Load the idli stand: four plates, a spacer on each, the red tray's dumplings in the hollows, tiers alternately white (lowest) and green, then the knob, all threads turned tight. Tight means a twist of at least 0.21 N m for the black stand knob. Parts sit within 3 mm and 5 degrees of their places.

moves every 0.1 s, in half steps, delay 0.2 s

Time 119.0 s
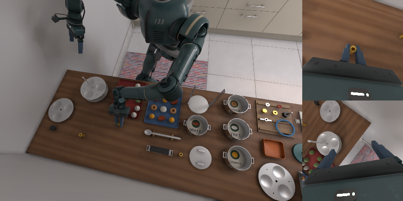C566 R382647403460586470440500580110e394605495 L439701296484571431403500522017e511625318

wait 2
L500502500
L500504500
L500506500
hold
L500508500500500500500
hold
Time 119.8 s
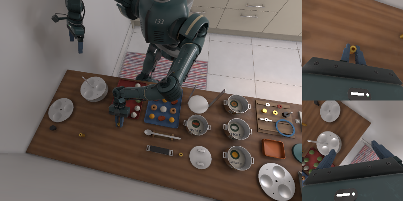C566 R382647403460586470440500580110e394605494 L439701295484571431403500522017e511625318

hold
L500500500500500500500
hold
hold
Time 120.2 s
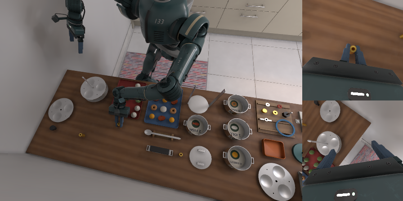C566 R382647403460586470440500580110e394605494 L439701295484570431403500522017e511625318

hold
L500504500500500500520
R500502500500502500460
R505514491500508500460 L500486500
R511530481500516500460 L499460502
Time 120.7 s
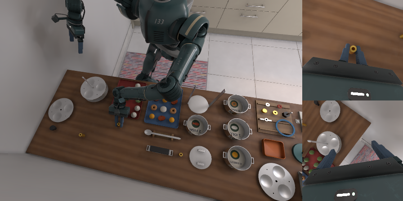C566 R382647403460586470440500580110e394605495 L439702296484570431403500522024e511625318

R520550465500528500460 L492434506501506498500
R527566454501538498460 L480420514504516498464
R531576447501544498460 L459438528507532498500
R531578447501546498460e493486371 L442468539508546497500e503474503
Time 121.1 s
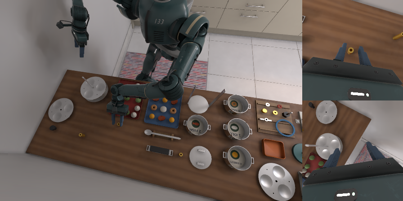C566 R385655398455586476453500588077e392602487 L438692297482571432403500525037e513621317

R531576450498544499460e500498375 L435486547510554495500e495482506
R530568454498540499460 L434486548510554495500
R525552463498532499460 L434486551509554492500
R515534476500520500463 L435486550509554492500
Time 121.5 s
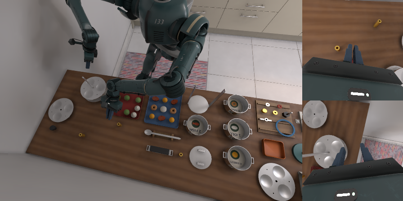C566 R391671387450586492484500599041e390599460 L426685305464576446417500556002e514615318

R506518490500510500500 L437486551507556492500
R503506497 L437486551507556492500
L438488552506556490500
L438488552505556488500
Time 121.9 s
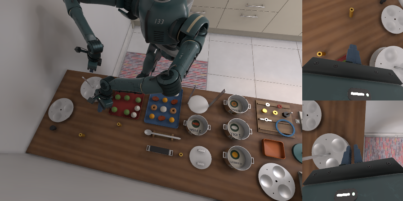C566 R394678383450586499497500600005e391602447 L413682316451581467445500583000e510614319

R500500500 L444488549504552490500
L448488545502548491500
L461490535501540493500
L475494523501528496500
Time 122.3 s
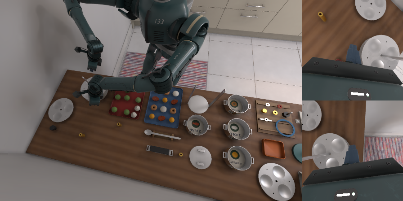C566 R394677383450587498497500600000e391602447 L400679326449585490480500598000e503617323

L488496511
L496500505500504500500
hold
L500500500
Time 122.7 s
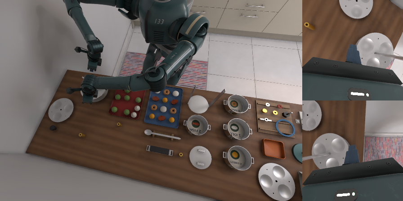C566 R394677383450587498497500600000e391602447 L395678330450587499496499600000e497620327

R500502500 L501502498
R498512499 L498512499
R500526497 L498524499
R498540496 L499538502
R497546497 L500546503
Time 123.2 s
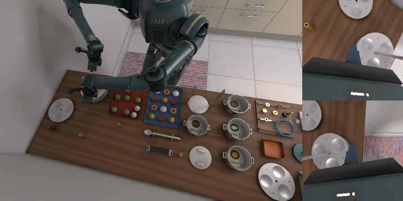C566 R394678383450587498497500600000e391603447 L395679330450587499497499600000e497621327

R498540499 L499538502499500502500
R500530500 L500528500
R501514496 L499514504
R501504490e500502497 L499506510e496494505
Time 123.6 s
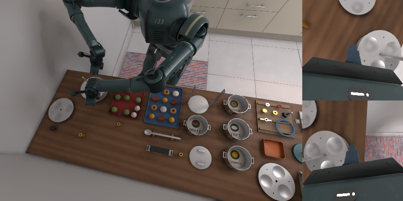C566 R394687382450587498497500600000e390607444 L395687331450587499497500600000e496625328

R502500486e505494488 L501500514
R500500484 L500498516
R500498484 L500500516
R500496484 L500498518
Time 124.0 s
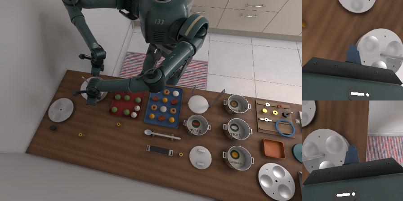C566 R394689380450587498496500600000e391608442 L395689332450586498497500600000e496625328

R502482483 L498486520
R503466484 L497470519
R505452486 L498458520
R502448486 L498454520
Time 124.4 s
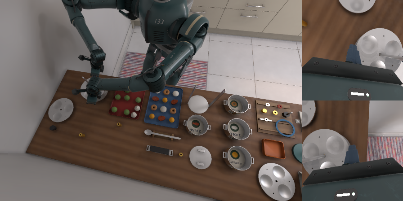C566 R393688379450587501498498600000e391608440 L395688333450586496495502600000e496623328

R502446486 L498452520
R502444486 L498450520
R503446487 L498452520
R503446487 L497452521
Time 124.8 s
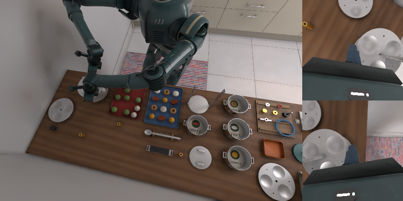C566 R394679379450587501498497600000e392604443 L395679332450586496495502600000e496618328

R502446486e508472509 L497452521
R502446486 L498450520
R503446484 L498452520
R505446486 L497452521
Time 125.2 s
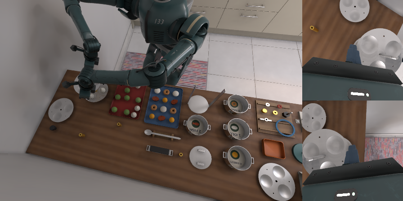C566 R394669379450587501498497600000e393599445 L395669332450586496495502600000e497614328

R503446487 L497450521
R503446487 L497450521
R503452487 L497454521
R502460486 L497464521
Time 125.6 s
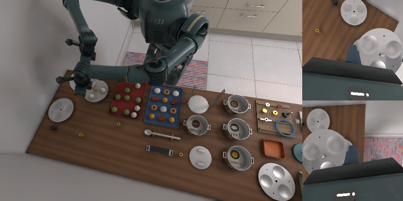C566 R394659379450586501498497600000e394594447 L395659332450586496495502600000e498609329

R502474486 L497480521
R502488489
hold
hold
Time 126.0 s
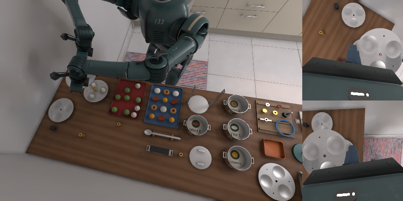C566 R394652379450586501498497600000e395592448 L395651332450586495495502600000e498606330

R503478484 L498480520
R503460476494494500500 L501462511506502500500
R504456447494488500500 L512460484506496500500
R503466420494480500500 L520472456504488501500
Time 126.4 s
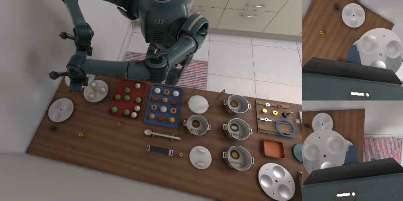C566 R394649379450586501498497600000e395591448 L395649332450586495495502600000e498606330

R505482398494476500500e522498442 L526484437504484501500
R504490392493474499500e525502435 L528492432504482501500
R506494391493474499500 L528498432504482501500
R507496389494474500500 L527498430504480501500
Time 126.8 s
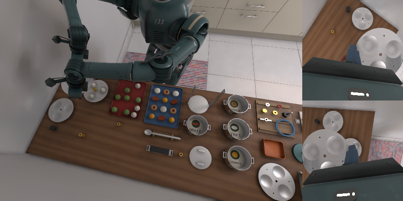C566 R393644364450587496486497599000e398590441 L401644318451587490483502599000e502603328

R507498386494472500500 L526498427506480502500
R508498387494472500500 L524500430506480502500
R511498387494474498500 L524500430504482501500
R511498387494474498500 L524502430504482501500
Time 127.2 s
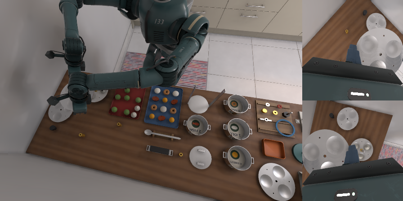C566 R393644343452587487470498595000e404592426 L408644299453586482467502595000e506604324

R513506389494474500500 L524508433504482501500
R514520393494474500500 L521520436504482501500
R514550411496478499500 L514548451503486503500
R511578435496484499500 L504578471503490503500
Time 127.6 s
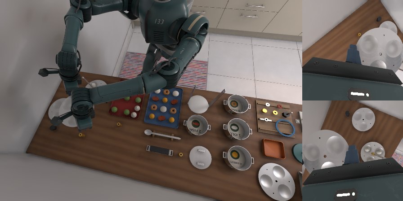C566 R393645322455587480456498590000e414599411 L415645281457587475453502588000e508606323

R512598460 L497598492
R513608479 L492608506
R513610488496494499500 L490610515
R514612491 L488612516
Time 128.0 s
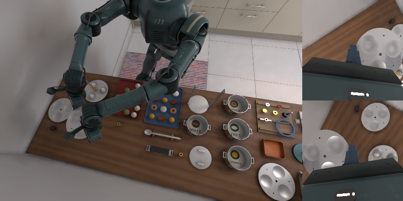C566 R393661312456587476449498586000e422611401 L418662273459587472447502584000e508613321

R512608489 L488608516
R512598489 L488598516
R514576491 L490576515
R514552491 L490552515
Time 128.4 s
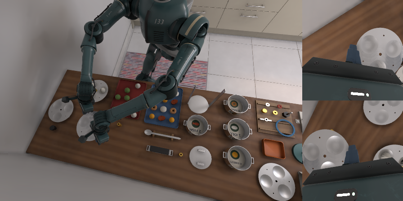C566 R393684312456587476448498586000e421622400 L418684273459587472447502585000e508624320

R512524492 L488526516
R512508492
hold
hold
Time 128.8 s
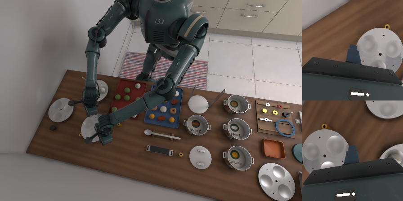C566 R393694312456587475448498585000e422629399 L418694273459587472447502585000e507630321

R522500493 L498500517e507488495
R529502494 L507502519e518484489
R527510494 L503510518e511496494
R518522492 L494524516e502516501
R514534491497498497500 L490536515
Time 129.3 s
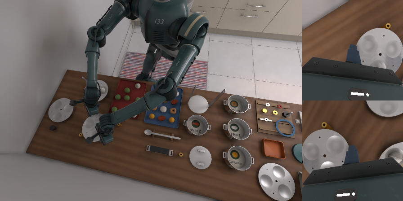C566 R395694313456587475448498586000e421628400 L419694273459586472447502585000e508628319

R512538489 L490540515
R511534491 L488534516
R512526492 L490526515
R510514498 L492514512
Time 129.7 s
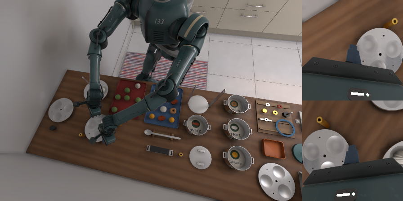C566 R396700313456587476449498586000e423632399 L420700273459587472447502585000e508632320

R506504502 L496504505
R499500507 L498500499
R495496512 L505498491
R492478512 L508482488
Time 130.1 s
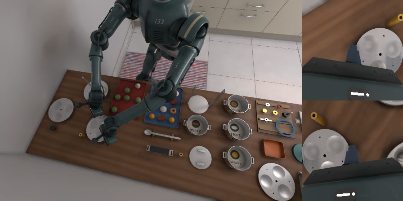C566 R396704313457587475448499585000e423634399 L420704273458587473447501585000e508635320

R496458510 L509462489
R514436515 L516436500500496500500
R534424522500500500540 L526420510500494500500
R561436540500498500540e469428529 L548420521500492500500
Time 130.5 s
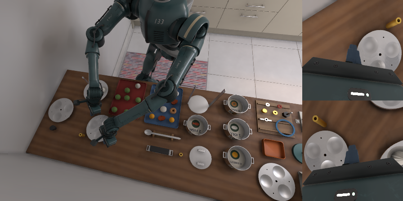C566 R395699315457587474447500585000e418630402 L421700272457587474448500585000e509633319

R580460557500494500540 L569434531501488498500
R583478573501488498533 L582444537501484498500
R576486580501480498500 L586446538500484500500
R557492593500472500500 L586448538500484500500e589452493
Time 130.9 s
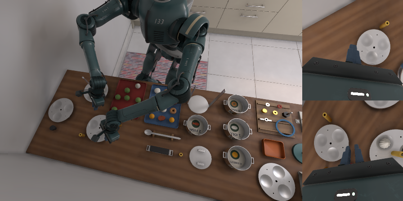C566 R407687324458586472446500584018e411616408 L430684276459587471443500582000e523620313

R539494601500466500500 L586448538501484498500e582454500
R513494607501462498500 L586448538501484498500e584464504
R491494607503460500500 L586448538501484498500
R473494604502458501500e446482623 L585448540501484498500
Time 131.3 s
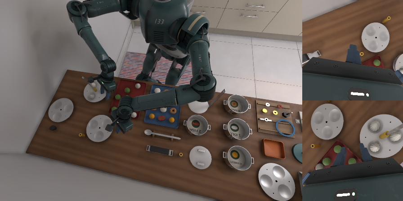C566 R419684342463586465431500572042e402607421 L448673284462586466433500575000e542610311

R460494600500458500500e455486636 L583446538501484498500
R444494592500462500500e463498646 L585446537501484498500
R429496581500466500500e473520646 L586448538501484498500
R413498560500470500500e484536627 L582450537498484499500
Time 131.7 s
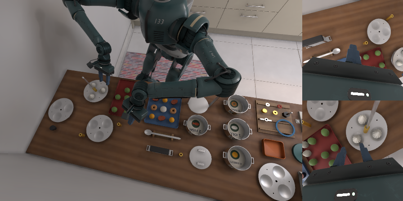C566 R415682364475586456413500549042e391603446 L466661292466586463425500566000e559605313

R405502536502474501500e491540601 L576454535500486497500
R418510487502482501500e494532522 L555466525501490498500
R440518444502488501500 L538478515501492498500
R467518434 L520490504
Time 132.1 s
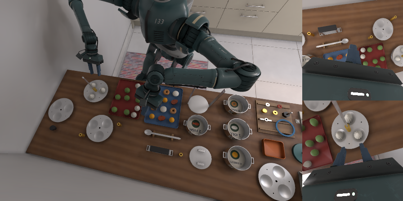C566 R398682378486586452404500528042e387609473 L483650300471586459418500558000e574605318

R484512451
R494506473 L502498501
hold
hold
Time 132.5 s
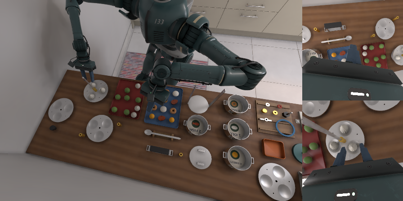C566 R389685367489587452403500523042e386612464 L488647302472587458416500555000e578606319

hold
R501514498
R504530495
R505540497
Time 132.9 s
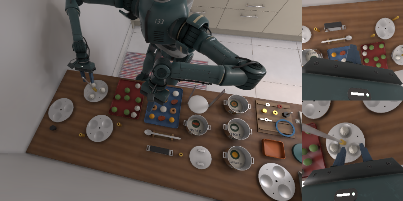C566 R389685366489587451403500523042e386612463 L488647302473587458416500555000e578606319

R505542497
R503538500
R500530500500500500489
R500516500
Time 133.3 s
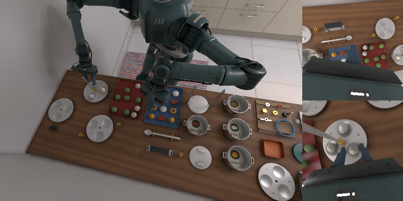C566 R390693365489587451403500523042e386616461 L488647302473587458416500555000e578606319

hold
hold
hold
R500498500
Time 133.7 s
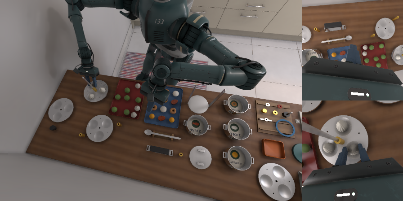C566 R390697365489587451403500523033e386618460 L488647302473587458416500555000e578606319

R497496500
R496496502e501492498
R495498503
R497502503
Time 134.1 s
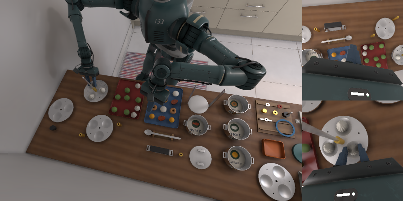C566 R390696365489587451403500523032e386618460 L488647302473587458416500555000e578606319

R499504502500500500510
hold
hold
hold
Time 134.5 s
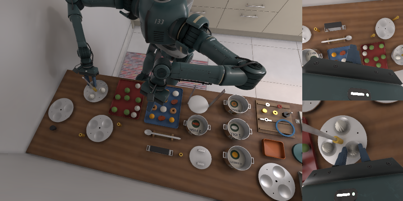C566 R389697366488587451403500523039e386617460 L488647302473587458416500555000e578606319

R500498500 L496502502500502500540
R500482500 L481508507500508500500
R500462503 L460514515500516500500
R503438521499502502500 L435524526500528500500
R504426544500508500500 L416530535500538500500
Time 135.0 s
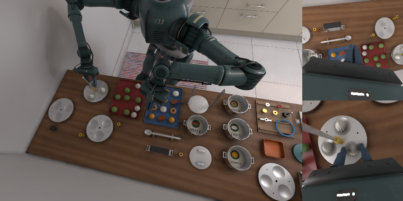C566 R390695366489587452403500523042e386616460 L487648302472587459418500557008e577605319

R498420560500520500500e509466569 L405534539500544500500e431486482
R490420566500532497500e510468570 L399536542502546501500e423488485
R483420571500540497500e514476569 L399538542502546501500
R482422572501544498500e516482564 L401538543500546500500
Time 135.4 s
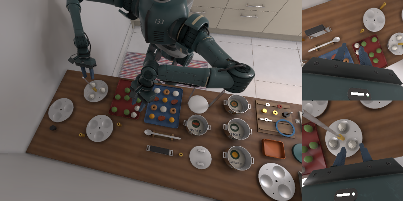C566 R390681373485586452405499530042e387611471 L470654309463587467435500576040e565603315

R481420574500544500500e518484561 L399538545499546502500
R481422571500544500500 L399536545500546503500
R482424569501544498500 L399536542502546501500
R483430565501540498500 L399538542500546500500
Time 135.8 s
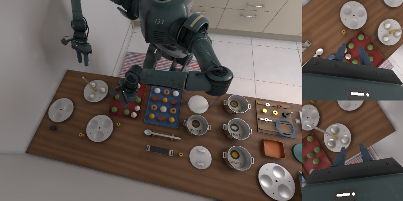C566 R386664388471586458418500557042e390606485 L449662318454587481463500593040e547603313

R486446549501530498500 L401536543500544500500
R491464532503520500500 L404536543502546501500
R494482516 L401536543500546503500
R498496506500504500500 L404538543500546503500
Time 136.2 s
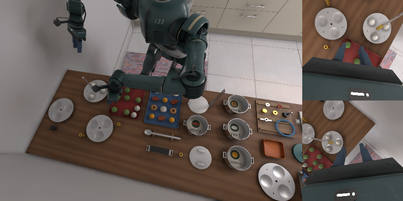C566 R383649401461586467436501577042e393605494 L428670328451587497495500600040e528609314

L404536543500546500500
L405536542500546500500
L409534540499542502500
L417532537500540503500
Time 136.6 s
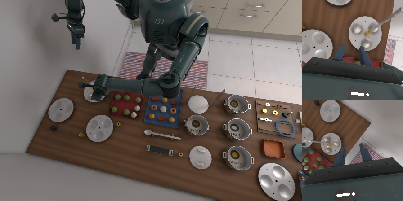C566 R382647404460586470440500580042e394605495 L408678337453587515528500596040e508620320

L435524528502532501500
L454518519500522500500
L475508510
hold
